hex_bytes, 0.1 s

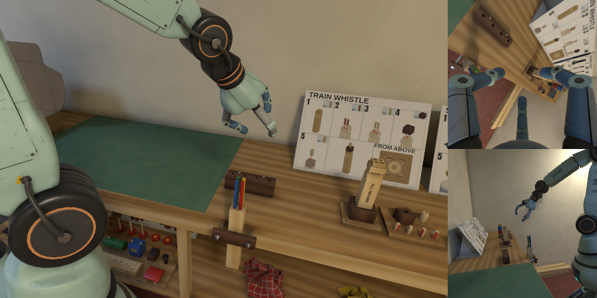R 95 232 577, 50 77 40, 86 -48 -17, 66, tips 0 -41 143, 36 21 143, -36 20 143. Camera 525, 2 46 89, 100 -4 0

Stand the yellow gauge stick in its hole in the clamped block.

done
